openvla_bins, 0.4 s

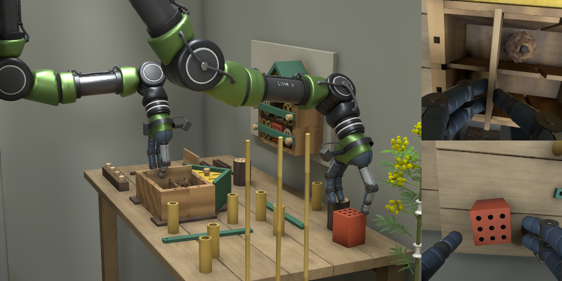R 303 133 1512, -1 97 23, -54 -20 82, 69, tips 0 -43 145, 12 43 147, -12 42 146. L -128 78 1773, -1 95 31, 39 29 -88, 0, tips 0 7 144, 12 -9 146, -12 -9 146. Base. Camera 555, -1 -98 -22

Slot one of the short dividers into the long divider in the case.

128 128 128 128 128 128 140 128 128 128 128 128 128 128 128 128 128 132 130 128 128 128 0 128 128 128 128 128 128 128 128 128 128 128 128
